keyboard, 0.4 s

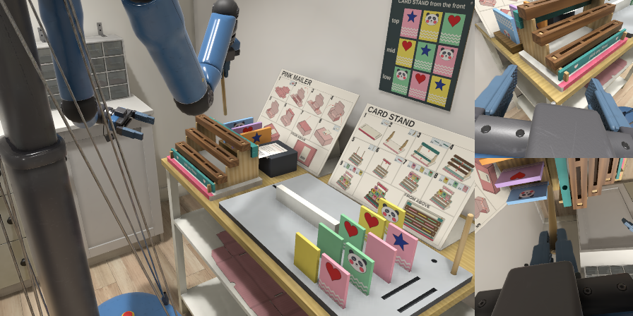R -54 341 1333, -8 92 38, -87 12 -49, 10. L -338 547 1362, 95 25 -17, -23 19 -95, 94. Base. Camera 666, 0 44 90, 100 1 0

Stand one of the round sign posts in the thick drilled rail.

R> a27 f18 w27 k8 q2 j2 x4
